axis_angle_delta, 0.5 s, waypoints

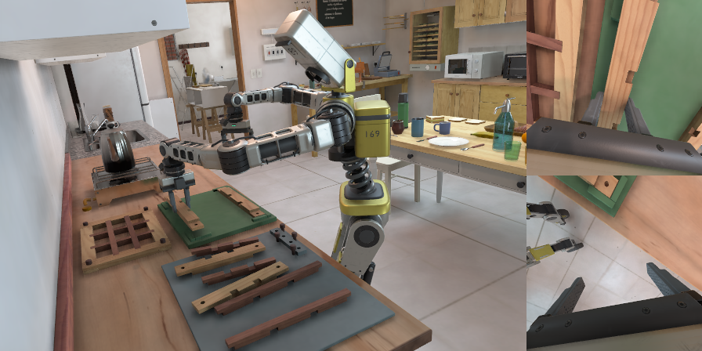R 472 -199 150, 0 0 -100, 100 -9 0, 110. L 574 215 60, 0 0 -100, -77 -64 0, 38. Base. Camera 4 1318 544, 23 -92 -32, -97 -21 -10

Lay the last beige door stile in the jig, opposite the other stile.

right position: 0.0 0.0 0.0
left position: -0.2 -0.1 -0.5; rotation: -0.65 -0.45 0.62 0.2; gripper: 2.8
base: 0.0 0.0 0.0
